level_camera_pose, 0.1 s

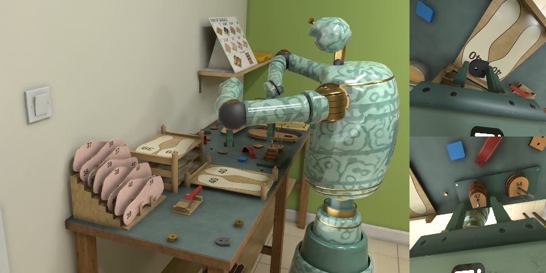R 295 526 1706, 1 100 0, 33 0 94, 54. L 105 503 1541, 0 100 1, 1 1 -100, 38. Base. Camera 645, 1 30 95, 100 -2 0
R574631677501600500533500594054 L526626635500600501501501400038 B500500500

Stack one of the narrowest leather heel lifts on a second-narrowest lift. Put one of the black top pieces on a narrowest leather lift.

R565630681501600500513500599054 L526626635500600501501501400029
